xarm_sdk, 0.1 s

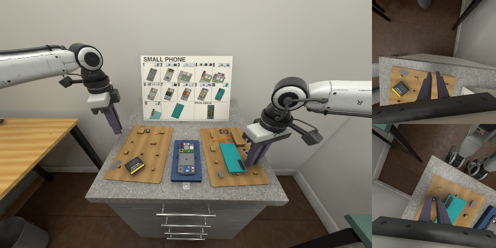R 427 -231 19, 0 0 -100, -32 95 0, 14. L 542 267 67, 0 0 -100, 97 25 1, 14. Base. Head 0 40. Camera 155 0 418, 76 0 -64, 0 -100 0
right.set_servo_cartesian([427.1, -230.9, 19.2, -180.0, 0.0, -161.3])
right.set_gripper_position(96)
left.set_servo_cartesian([541.5, 266.8, 67.2, 179.7, -0.2, 104.6])
left.set_gripper_position(95)
base.move(0.0, 0.0, 0.0)
head.move(0.0, 40.1)

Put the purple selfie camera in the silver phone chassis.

right.set_servo_cartesian([426.9, -230.9, 19.2, -180.0, 0.0, -161.3])
right.set_gripper_position(56)
left.set_servo_cartesian([541.5, 266.8, 67.1, 179.7, -0.2, 104.6])
head.move(0.1, 40.1)
